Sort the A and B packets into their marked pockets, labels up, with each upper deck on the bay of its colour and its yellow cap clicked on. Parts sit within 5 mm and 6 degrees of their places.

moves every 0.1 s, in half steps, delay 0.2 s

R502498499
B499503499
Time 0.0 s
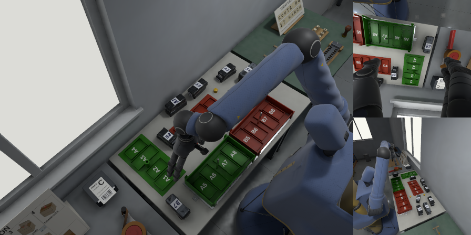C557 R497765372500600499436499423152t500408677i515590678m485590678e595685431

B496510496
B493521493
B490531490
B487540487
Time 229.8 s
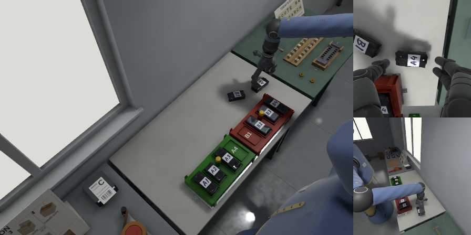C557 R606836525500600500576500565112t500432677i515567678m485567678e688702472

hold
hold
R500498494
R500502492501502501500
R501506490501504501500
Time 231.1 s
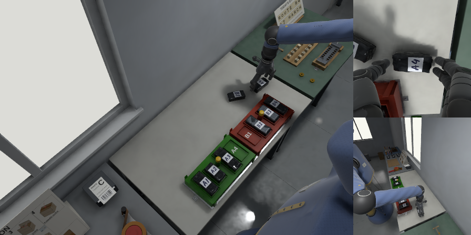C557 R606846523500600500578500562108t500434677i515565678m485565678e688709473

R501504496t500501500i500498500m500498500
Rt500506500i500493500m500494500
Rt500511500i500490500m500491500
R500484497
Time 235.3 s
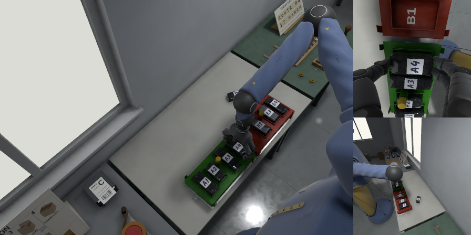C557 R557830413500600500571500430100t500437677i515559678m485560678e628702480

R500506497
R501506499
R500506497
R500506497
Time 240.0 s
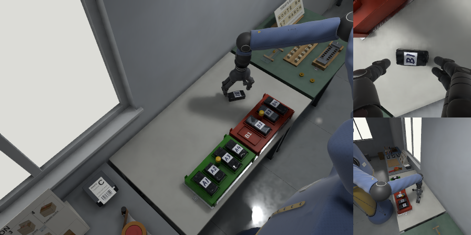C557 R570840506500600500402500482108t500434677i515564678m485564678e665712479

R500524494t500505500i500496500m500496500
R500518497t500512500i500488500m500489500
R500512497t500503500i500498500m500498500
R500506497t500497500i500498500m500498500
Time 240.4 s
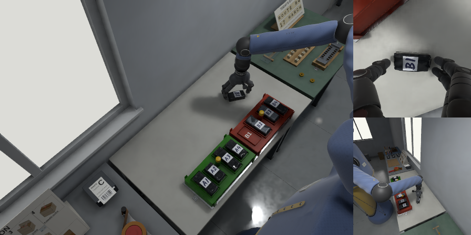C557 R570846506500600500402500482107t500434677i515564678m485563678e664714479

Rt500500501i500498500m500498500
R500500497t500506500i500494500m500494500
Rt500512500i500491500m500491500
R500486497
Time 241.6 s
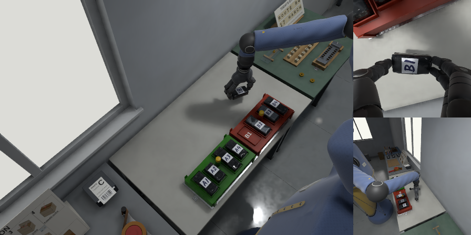C557 R571829495499600501412500453095t500439677i515556678m485557678e671704478

R507476411499424499500
R508484409499424499500
R508488409499422499500e504490499
R508492409499422499500e493488499
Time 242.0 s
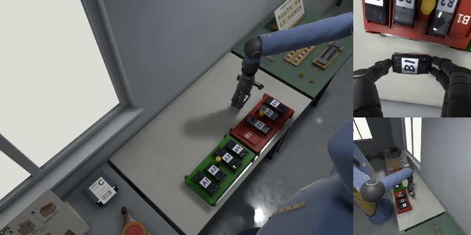C557 R572823477499600501451500413095t500439677i515556678m485557678e674701477

R508494409500422497500e493492501
R508496407499422499500e493500501
R508498409499424499500e489500503
R508504412499426499500e484504504
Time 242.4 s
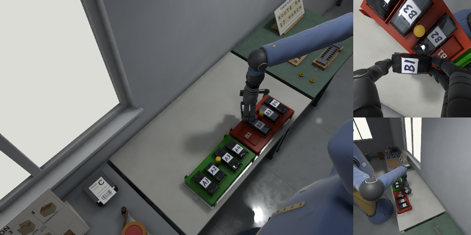C557 R574822460500600501502501400095t500439677i515556678m485557678e672699477

R507510417499430499500e480506506
R505518432499442499500e480512506
R504522450499458499500e482516504
R501522470499476501500e496518501
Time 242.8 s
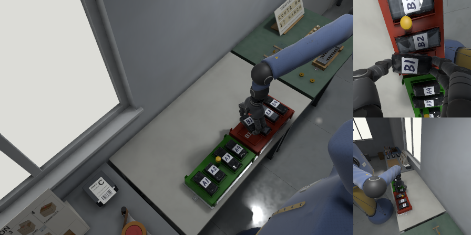C557 R576823441500600501555501417095t500439677i515556678m485557678e667698478

R500518486499492501500
hold
R500502497500500500500
hold
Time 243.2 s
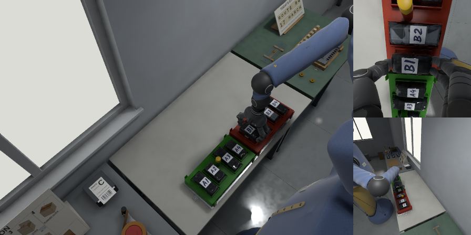C557 R576828434500600500572500430095t500439677i515556678m485557678e664701479

hold
hold
R500498497
R503502497
R504504496
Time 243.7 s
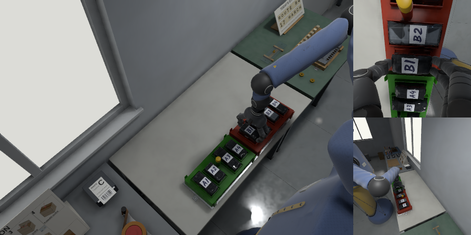C557 R576829434500600500572500430095t500439677i515556678m485557678e664702479

R503506494
R500506494
R500506497
R500506497
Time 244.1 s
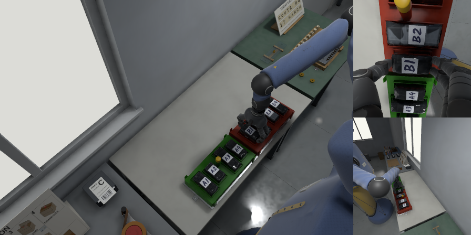C557 R577831434500600500572500430095t500439677i515556678m485557678e664703479

R500508497
R500508497
R500506497
R500504497t500506500i500496500m500496500
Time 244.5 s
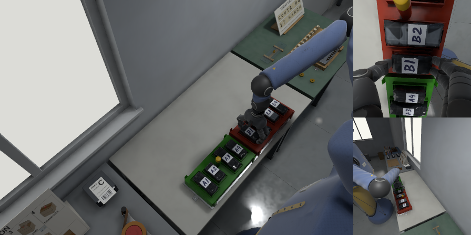C557 R577833434500600500572500430095t500439677i515556678m485557678e663705479

Rt500501500i500500501m500500501
Rt500498500i500502500m500502500
R500498497t500497500i500503500m500503500
hold
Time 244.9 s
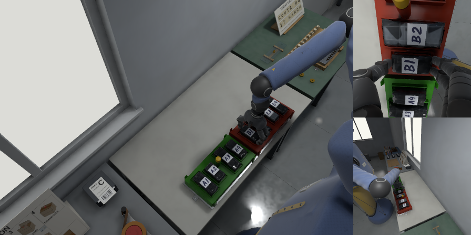C557 R577834434500600500572500430096t500438677i515557678m485557678e663705479

Ri500502500m500502500
hold
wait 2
R500488497
R500474497
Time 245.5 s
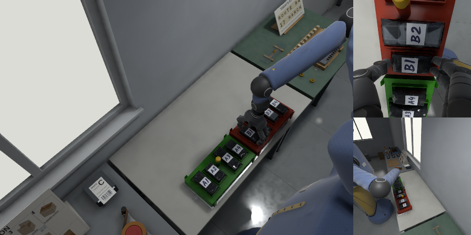C557 R577834434500600500572500430102t500435677i515560678m485560678e663705479

R500454497t500501500i500501500m500501500
R501434496
R504412493t500501500e527450490
R507398490e528440486
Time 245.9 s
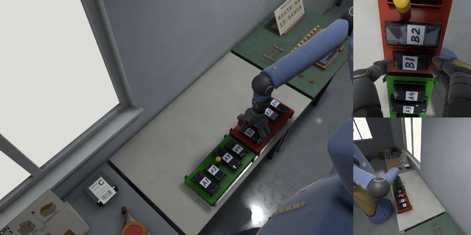C557 R577829434499600500572501430102t500436677i515560678m485560678e665702479

R510394487i500501500e532444484
R511398486e530444482
R510414487e525432480
R508434489e518434479
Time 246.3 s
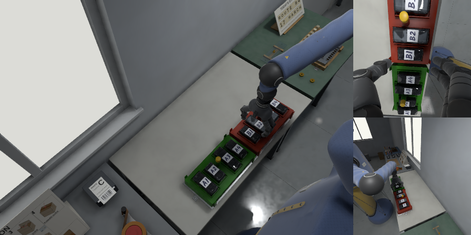C557 R579808432499600501572501430102t500436677i515561678m485561678e671690476

R504456490e513456484
R500476494e507476490
R500490497
hold
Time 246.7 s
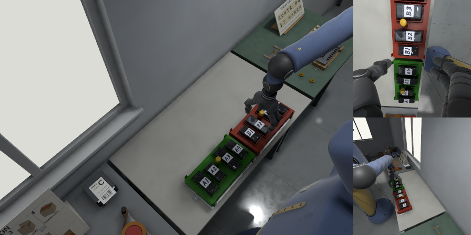C557 R581793430499600500572501430102t500436677i515561678m485561678e674675472

hold
hold
R500496497
hold
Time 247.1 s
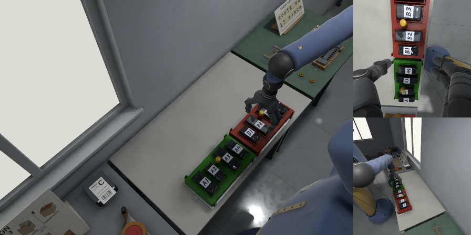C557 R581792430499600500572500430102t500436677i515561678m485561678e674675472

hold
hold
hold
hold
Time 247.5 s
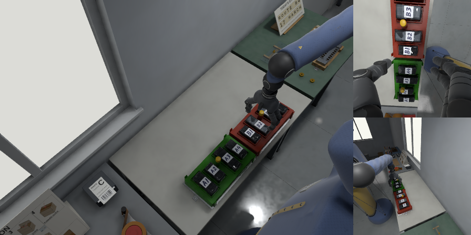C557 R581792430500600500572500430102t500436677i515561678m485561678e674675471

hold
hold
hold
hold
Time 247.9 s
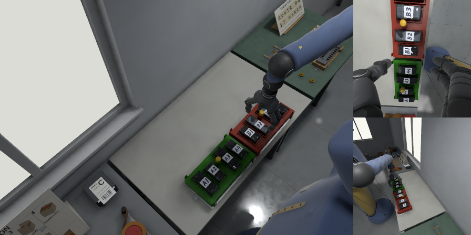C557 R581792430500600500572500430102t500436677i515561678m485561678e674675471

done
